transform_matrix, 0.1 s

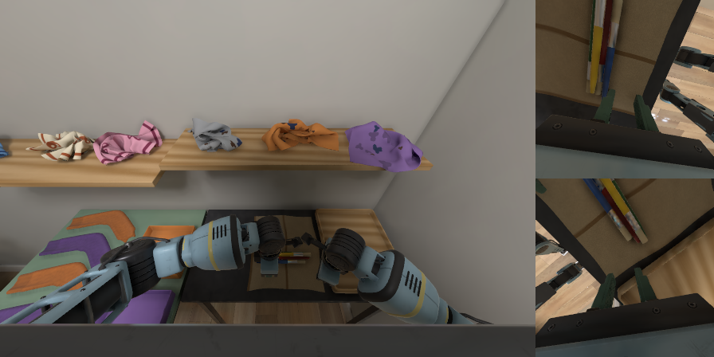R 343 -174 78, 17 2 -99, 90 -40 15, 34. L 355 -4 60, 0 1 -100, -100 0 0, 34. Base. Head 0 42. Camera 110 0 680, 74 0 -67, 0 -100 0
right matrix: 0.395 0.903 0.171 0.343 0.915 -0.404 0.021 -0.174 0.088 0.148 -0.985 0.078; gripper: 0.034
left matrix: 0.004 -1.000 0.001 0.355 -1.000 -0.004 0.006 -0.004 -0.006 -0.001 -1.000 0.060; gripper: 0.034
base: 0.000 0.000 0.000
head: 0.001 0.733

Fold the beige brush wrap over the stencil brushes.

right matrix: 0.284 0.952 0.117 0.338 0.957 -0.288 0.021 -0.166 0.054 0.105 -0.993 0.071
left matrix: 0.004 -1.000 -0.002 0.347 -1.000 -0.004 0.008 0.000 -0.008 0.002 -1.000 0.057
